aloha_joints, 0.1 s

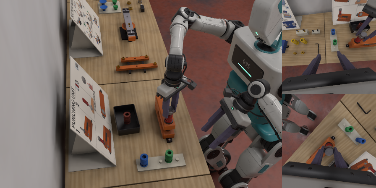R joints 115 4 -105 69 -62 87 128, 495 12 142, 0 0 -100, 92 40 0, 39. L joints 85 59 -52 133 -98 101 59, 432 221 192, 53 -8 -85, -15 -99 0, 71. Torso joints 315. Base. Camera 958 847 1146, -27 -67 -69, -93 36 1
[1.478, 1.036, -0.914, 2.322, -1.717, 1.763, 1.037, 0.56, 2.007, 0.066, -1.839, 1.202, -1.081, 1.521, 2.227, 0.30, 0.315, 0.000, 0.000, 0.000]

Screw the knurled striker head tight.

[1.478, 1.036, -0.914, 2.322, -1.717, 1.763, 1.037, 0.56, 2.028, 0.060, -1.871, 1.203, -1.050, 1.502, 2.514, 0.38, 0.315, 0.000, 0.000, 0.000]
